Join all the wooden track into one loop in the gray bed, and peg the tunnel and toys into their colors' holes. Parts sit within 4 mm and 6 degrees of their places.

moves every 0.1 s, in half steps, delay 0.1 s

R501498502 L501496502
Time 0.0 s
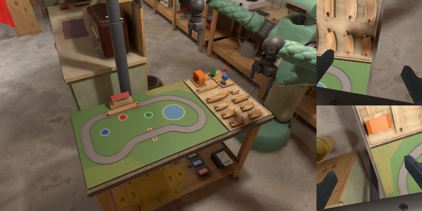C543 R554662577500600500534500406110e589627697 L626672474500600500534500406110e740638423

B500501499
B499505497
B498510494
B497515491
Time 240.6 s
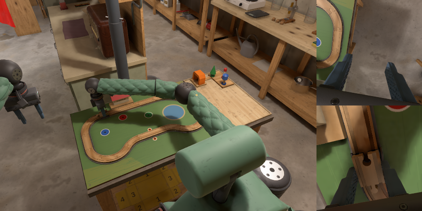C543 R412734485506600503544500410039e535680468 L375653396500600500410500457055e362634276

R501502498498500508500
R502506501495500509500
R502504499
hold
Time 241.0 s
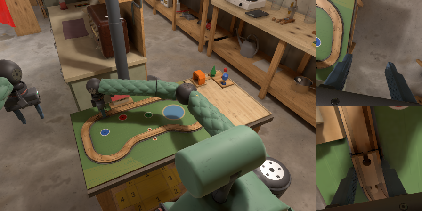C543 R411735485502600501544500410039e536682469 L375653396500600500410500457055e362634276

hold
hold
R504500499499500504500
R504506501
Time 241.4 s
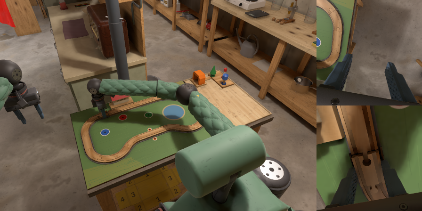C543 R411735485502600501544500410039e537683469 L375653396500600500410500457055e362634276

R502506501499502504500
R501502498499500502515
hold
R502498499500500500500
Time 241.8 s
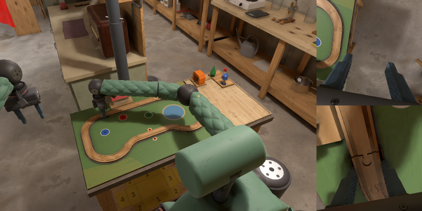C543 R411737485499600500543500410039e538684470 L375653396500600500410500457055e362634276

hold
hold
R502490499
R502482499
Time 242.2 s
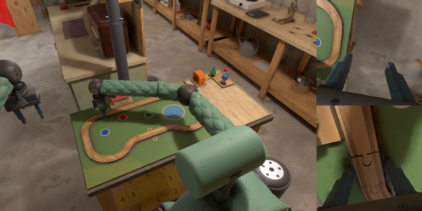C543 R411737485500600500543500410054e538684469 L375653396500600500410500457055e362634276

R502466499e483486493
R504450499e483476493
R506436500e483472493
R512434503e493474494
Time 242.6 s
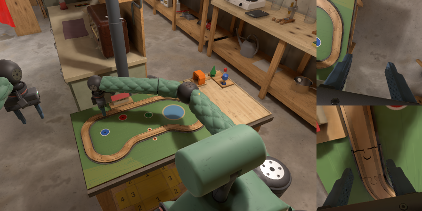C543 R412729485500600500543500410054e538680470 L375653396500600500410500457055e362634276

R531430515
R554428528500500500540
R583434543500500500540
R606442556500500500540e581482530
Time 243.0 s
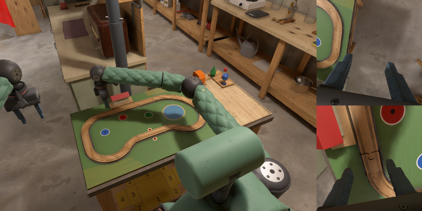C543 R420715489500600500543500410054e543673472 L375653396500600500410500457055e362635277

R617460562500500500540e591490531
R617476562500500500522e592500527
R621492565e595508524
R619494564e592510519
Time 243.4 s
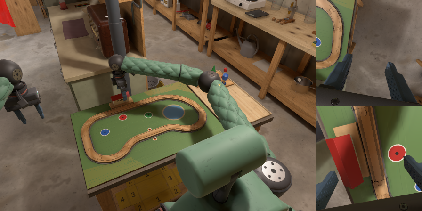C543 R444708502499600500543501410108e566670479 L375653396500600500410500457055e362634276

R623496565e589510516
R619498562e586512511
R619496564e586512506
R619496564e582512503
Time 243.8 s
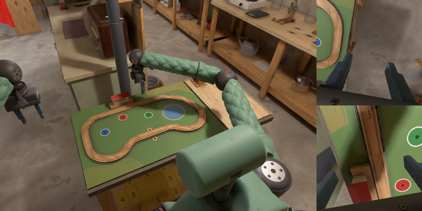C543 R470708516499600500543501410108e589671482 L375653396500600500410500457055e362635276

R621498565e579508500
R619498562
R619498564
R621496565500502500500e569506493
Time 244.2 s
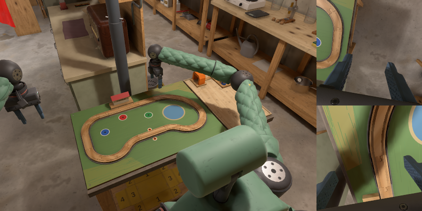C543 R495708530499600500543500410108e609672482 L375653396500600500410500457055e362635276

R621498565e567502491
R623496565
R623498565
R623500565
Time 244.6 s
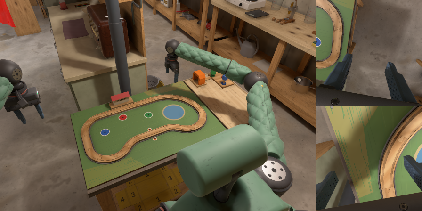C543 R521708544499600500543500410108e626673479 L375653396500600500410500457055e362635276

R619498564e543504490
R619498564501500498500e536498490
R619496562e534502489
R619500562e530506490
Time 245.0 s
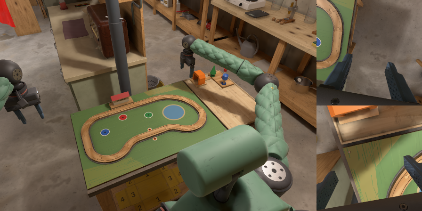C543 R546708558500600500543500410108e639674476 L375653396500600500410500457055e362635276

R601506553e518506495
R581516543e509510498
R552524528
R526530512
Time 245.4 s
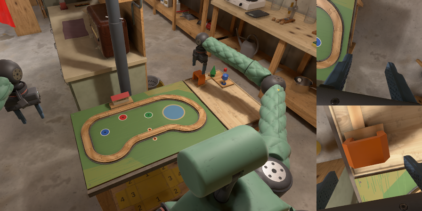C543 R566711569500600500543500410108e647674473 L375653396500600500410500457055e362635276

R510524503
R504512499
hold
R501498498
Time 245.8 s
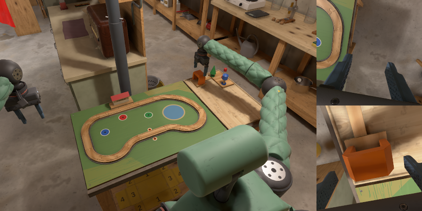C543 R568716570500600500543500410108e649677473 L375653397500600500410500457055e362635276

hold
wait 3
R499498498
hold
hold
